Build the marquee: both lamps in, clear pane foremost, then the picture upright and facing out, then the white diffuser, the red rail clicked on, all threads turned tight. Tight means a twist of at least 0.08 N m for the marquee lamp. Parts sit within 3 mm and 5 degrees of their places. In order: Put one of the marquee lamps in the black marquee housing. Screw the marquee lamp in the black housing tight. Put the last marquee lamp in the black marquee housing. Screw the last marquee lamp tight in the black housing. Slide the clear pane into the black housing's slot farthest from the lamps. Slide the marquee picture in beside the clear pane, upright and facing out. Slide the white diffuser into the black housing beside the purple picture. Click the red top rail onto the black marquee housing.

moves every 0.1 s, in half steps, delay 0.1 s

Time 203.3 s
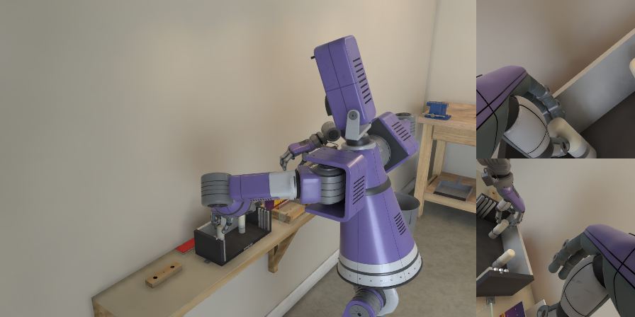C521 R552670661465593514408469476044t515517624i524576625m506576625r490540566e664628664 L478712615481597516550524417021t514471624i524435625m506435625r490458557e482630525

L500500502481602518500
L501500504481600516500
L500500502479602516500
L500500502479602516500e514464571
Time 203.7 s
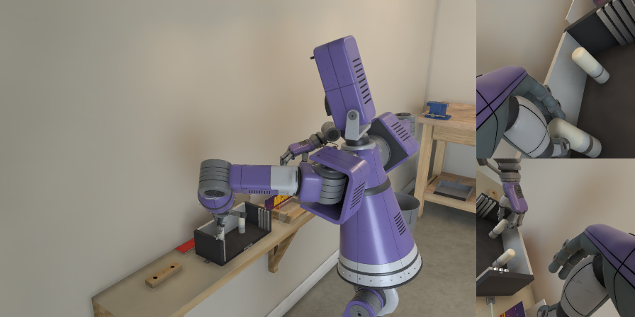C521 R552670661465593514408469476044t515517624i524576625m506576625r490540566e664628664 L478713615480596517476512404020t515472624i524436625m506436625r490457556e483617533

L503498504479602516500e512496561
L505498503479600516500e508524549
L502500502477602519500e508544549
L502500500477600519500e513552553
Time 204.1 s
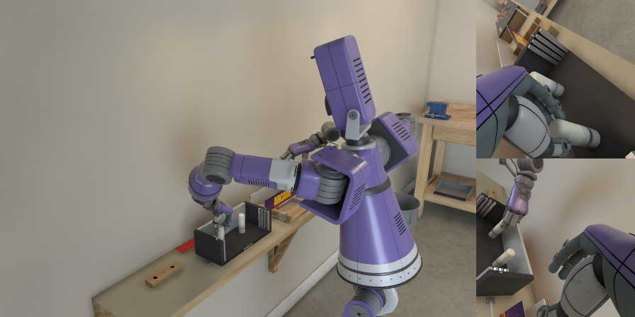C521 R552670661465593514408469476044t515517624i524576625m506576625r490540566e664628664 L478712616480596518415492448020t516472625i523436625m506438625r490457556e485621544

L502500500479598518500
L500502500481586516500e524526569
L500502500484568513500e520522551
L500502500489542508500t498487497m500503499
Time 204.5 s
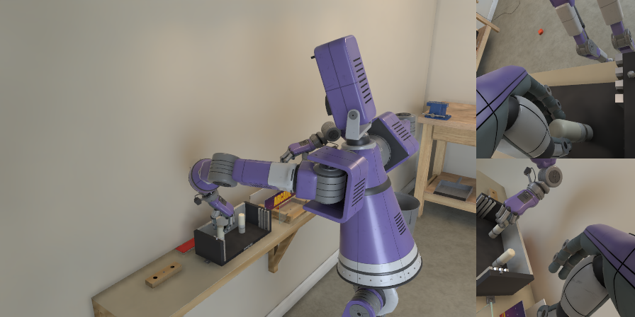C521 R552670661465593514408469476044t515517624i524576625m506576625r490540566e664628664 L478712616481597517404478515021t516472625i523436625m506437625r490457556e489628556

hold
hold
L500500500500500502500t499489497i500503500m500503499
L500502500500502502500t500496499i500501500m500501500
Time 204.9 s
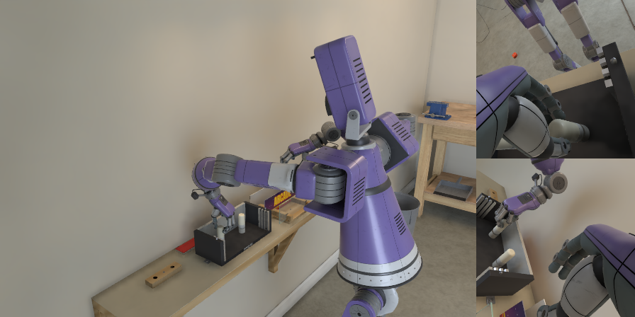C521 R552670661465593514408469476044t515517624i524576625m506576625r490540566e664628664 L478712616481597516407477528021t515472625i524436625m506437625r490457556e490628558

Lt501500500i500499500m500499500
L500498500t501501500
L500484500502486498500t501502500i500498500m500498500
L500472500507468495500t500502500i500498500m500497500
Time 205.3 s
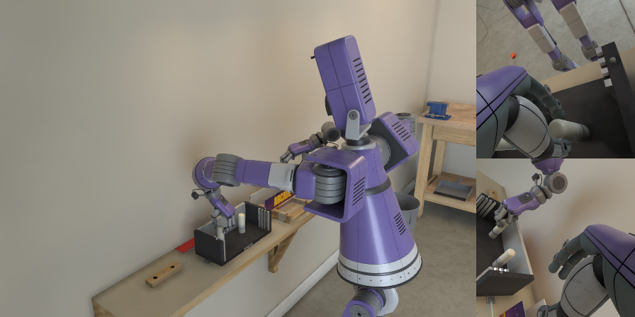C521 R552670661465593514408469476044t515517624i524576625m506576625r490540566e664628664 L478712616480597516407476527024t515474625i524434625m506435625r490457556e490627557

L500480500513440491500t500505500i500495500m500495500r500500501
L500494500518416486500m500495500r500501505
L500498500521404482500t500502499
L500498500521406482500m500498500r500501505
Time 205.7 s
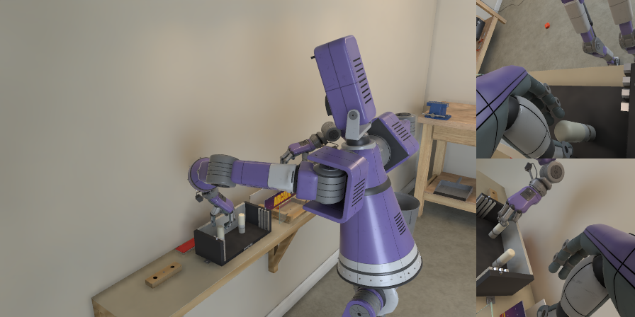C521 R552670661465593514408469476044t515517624i524576625m506576625r490540566e664628664 L478709615479597516404483477034t515478625i524429625m506430625r490458559e484624542

L500500500521402484500r500501505
L500500500521402484500r500501505
L502498500521404484500
L502500502521410482500
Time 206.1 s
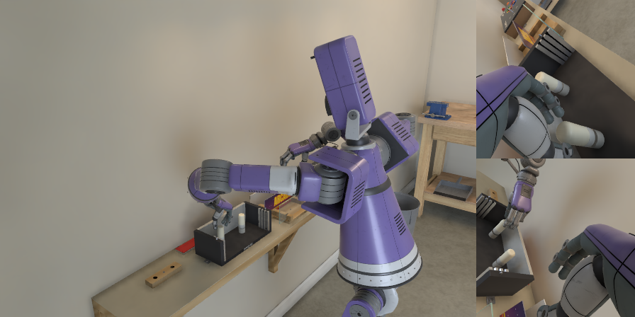C521 R552670661465593514408469476044t515517624i524576625m506576625r490540566e664628664 L478709616480597516444502417034t516478624i524429625m506429625r490460565e483618530

L500498502518430486500e508454519
L498500500511448492500e504478511
L497502496507458495500
L497502496507462495500
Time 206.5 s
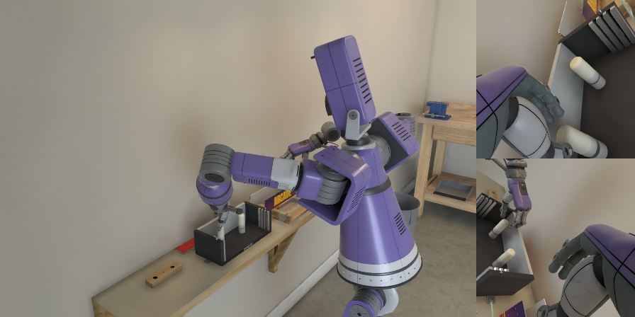C521 R552670661465593514408469476044t515517624i524576625m506576625r490540566e664628664 L479709616480597517490515402034t516478624i524429625m506429625r490460566e484612532

L498500500509462494500e497512495
L501498504512440489500e492540481
L502500502517418484500e490576469
L500500498517408484500e494592481
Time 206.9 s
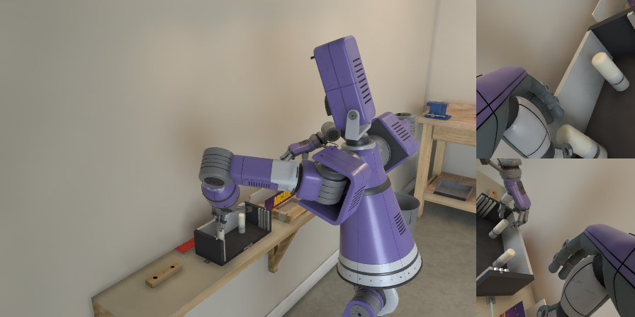C521 R552670661465593514408469476044t515517624i524576625m506576625r490540566e664628664 L478708616480597517530522407034t516478624i524429625m506429625r490460566e482620529

L497502496519402484500
L498502498520402486500e507558546
L500500502520402486500
L501498504520404486500e518542568
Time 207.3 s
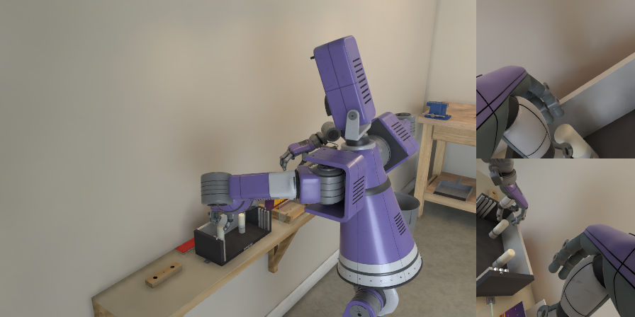C521 R552670661465593514408469476044t515517624i524576625m506576625r490540566e664628664 L478709615481597516586525455034t516478624i524429625m506429625r490460566e484635536

L500500502519404484500
L498500502522402486500e524530569
L498502502520406486500
L501512504514426489500
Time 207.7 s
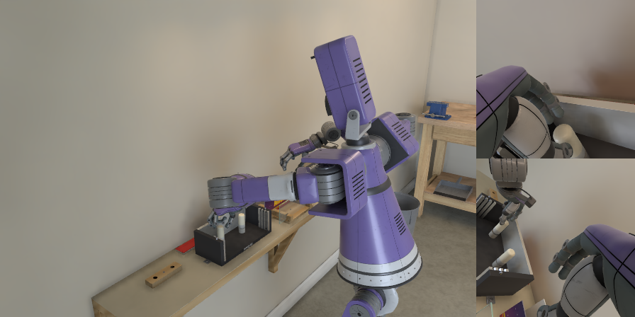C521 R552670661465593514408469476044t515517624i524576625m506576625r490540566e664628664 L478709615481597517595514527034t516478624i524429625m506429625r490460566e488642549

L500526502509452492500e520528531
L500522500505474497500e512514518
hold
hold
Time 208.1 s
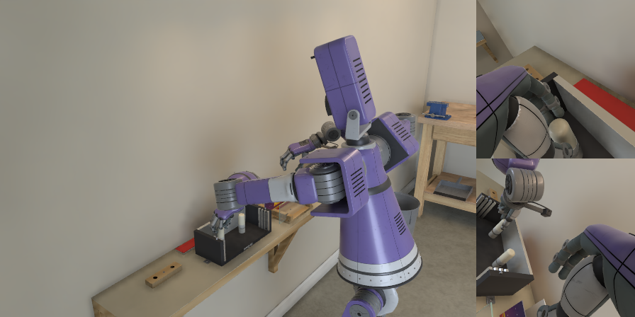C521 R552670661465593514408469476044t515517624i524576625m506576625r490540566e664628664 L479713615480597517582507556034t516478624i524429625m506429625r490460566e491646553

hold
L498500500
hold
L498500500
L498500502
L498500502
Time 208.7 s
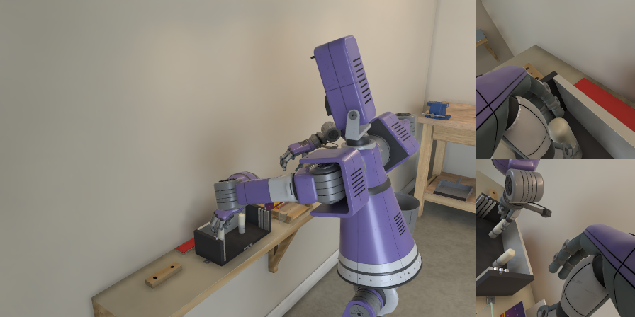C521 R552670661465593514408469476044t515517624i524576625m506576625r490540566e664628664 L478713615480597517583507556034t516478624i524429625m506429625r490460566e491646553

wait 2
Lt499499500i500501500m500502500
Lt499496500i500504500m500504500
Lm500504500
Lt500496500i500504500m500504500
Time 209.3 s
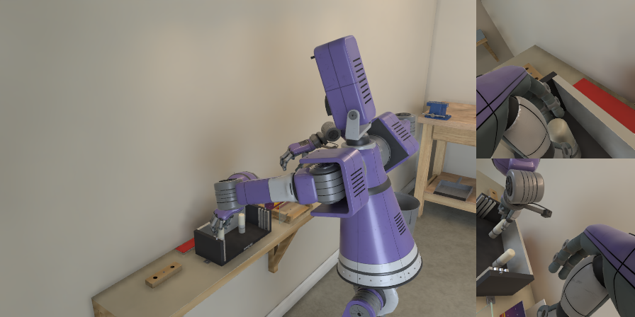C521 R552670661465593514408469476044t515517624i524576625m506576625r490540566e664628664 L478713616480597517583507556029t515476624i524431625m506432625r490460566e491646553

Lt500497500i500504500m500504500
Lt500497500i500504500m500504500
Lt500496500i500504500m500504500
Lt500501500i500499500m501500500
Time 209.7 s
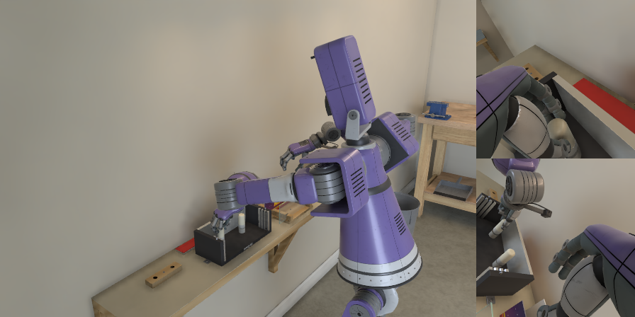C521 R552670661465593514408469476044t515517624i524576625m506576625r490540566e664628664 L478713616480597517583507556023t515474624i524435625m506435626r490460566e491646553

Lt501496499i499501499m500502499
Lt501491498i499503499m500504498r500500497
L500500500500502500500t501488497i499505499m500505498
L500500500495522505500t501490497m500505498r500500497
L498500500491544508500t501490498i499506499m500506498r500500497
L498500500486570511500e479472465
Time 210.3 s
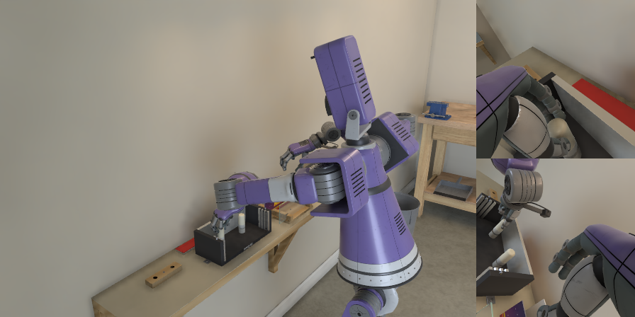C521 R552670661465593514408469476044t515517624i524576625m506576625r490540566e664628664 L478713616480597516588511546021t516471624i523436625m506436625r490460563e490645551

L498500500481590516500t500490498r500500497
L498500498479600518500r500500497e475456444
L498500498481600516500
L498502498481602516500t499489497r500499498e481452436
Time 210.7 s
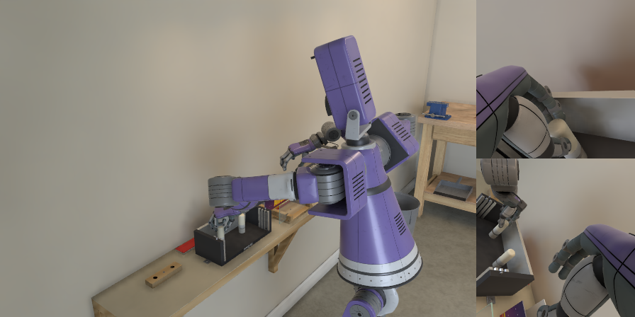C521 R552670661465593514408469476044t515517624i524576625m506576625r490540566e664628664 L478712616480597516595523479021t516472624i523436625m506436625r490459559e484636539

L498502500479600518500e486466431
L498502500479602518500e491484424
L496502501481600518500t498490497i500505498r500499499
L496502501481602518500e496448482
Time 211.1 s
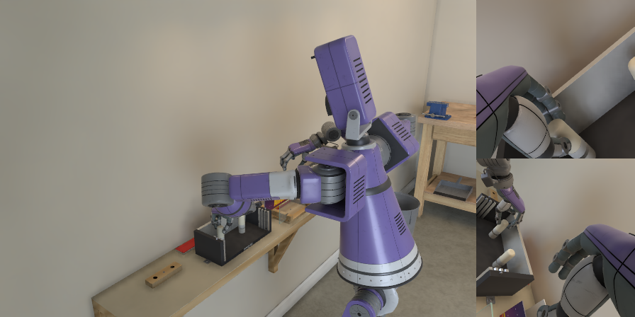C521 R552670661465593514408469476044t515517624i524576625m506576625r490540566e664628664 L479713616480597516551524418021t516472624i523436625m506436626r490458557e482630526

L496500501479604518500
L496500501479602516500i499503500r499499499
L496500503479602516500
L496498503479602518500
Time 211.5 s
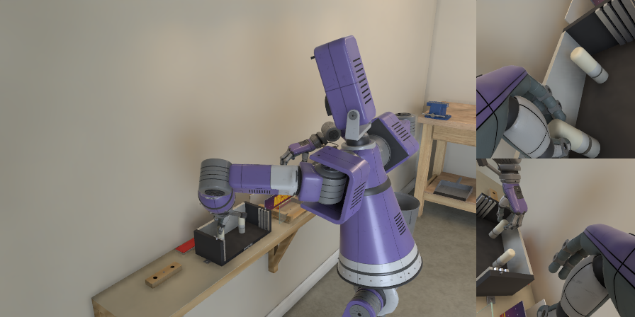C521 R552670661465593514408469476044t515517624i524576625m506576625r490540566e664628664 L479713616480597517475511404021t516472624i524437625m506436625r490457556e483617533

L497498505481600518500e509498557
L499498504479604516500e507530547
L498498502477602519500e507546547
L498498502477602519500e513554555
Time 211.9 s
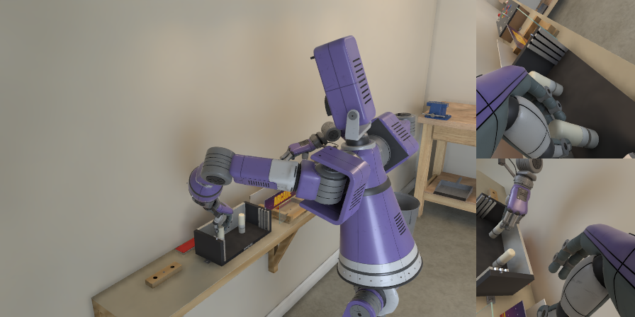C521 R552670661465593514408469476044t515517624i524576625m506576625r490540566e664628664 L479713615481597518415492449021t516473624i523437626m506437625r489457556e485621544

L496502503479596518500
L496502503481586516500t497488497i500504498m500503499
L498500502484570513500e526518558
L498500502490544510500
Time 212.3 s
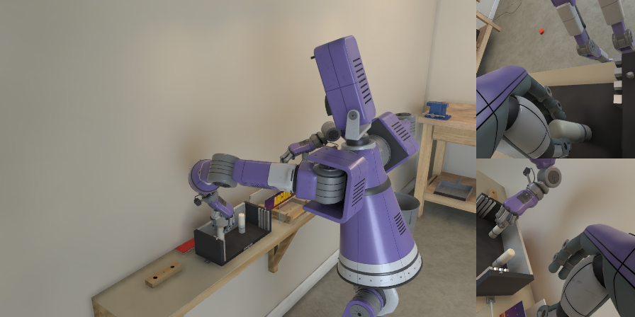C521 R552670661465593514408469476044t515517624i524576625m506576625r490540566e664628664 L478713615481597517404478515021t515473624i524436625m506436625r489457556e489627557

hold
hold
hold
L498500502500500500500t499491498i499504499
